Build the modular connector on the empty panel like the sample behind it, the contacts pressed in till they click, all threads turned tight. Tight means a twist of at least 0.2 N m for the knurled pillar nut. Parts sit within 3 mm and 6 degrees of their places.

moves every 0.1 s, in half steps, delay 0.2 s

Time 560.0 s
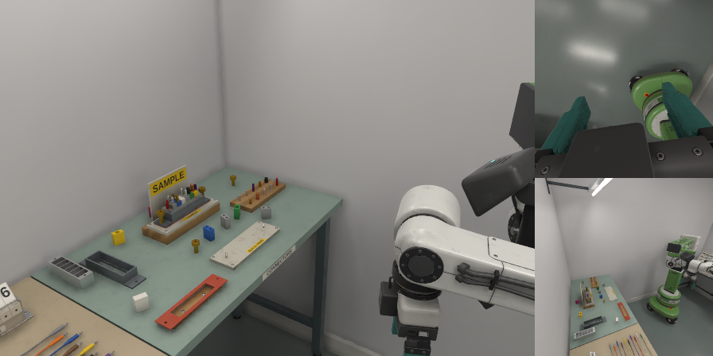C525 R552633374500600500514500599094e626586338

hold
R500496500
R500490500e500490500
R500480500e500480500
R500470500e500470500
R500462500e500464500
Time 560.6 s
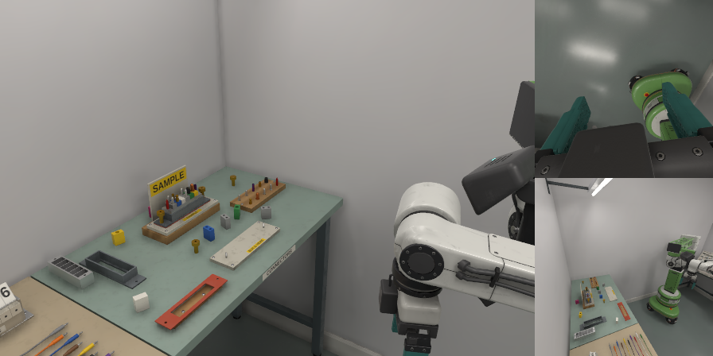C525 R552630374500600500514500599094e626584338

R501452501e500458500
R501448501e500454500
R500452500e500454500
R500454500e500456500
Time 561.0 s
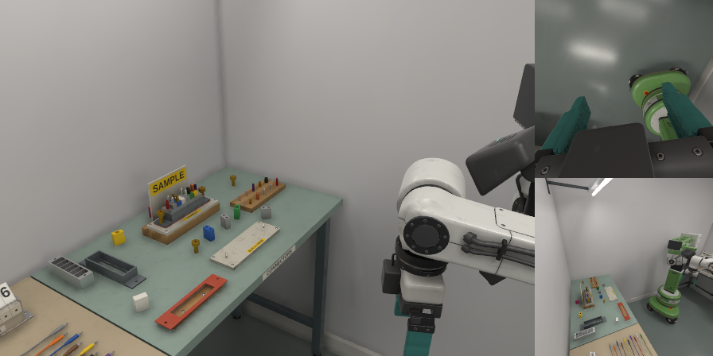C525 R552621374500600500514500599094e626575338

R500456500e500458500
R500460500e500458500
R500460500e500458500
R501458501e500458500
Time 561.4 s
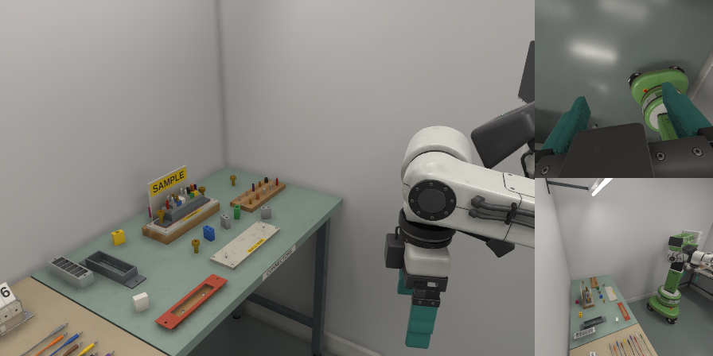C525 R552611374500600500514500599094e626566338

R501456501e500458500
R500458500e500458500
R500458500e500458500
R500458500e500458500
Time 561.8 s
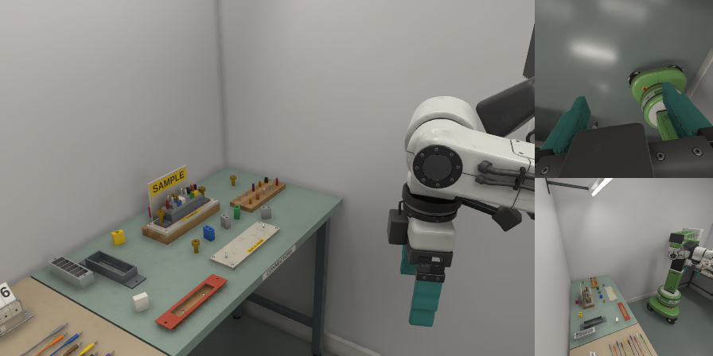C525 R552602374500600500514500599094e626556338

R500460500e500460500
R500460500e500460500
R500460500e500460500
R501460501e500460500
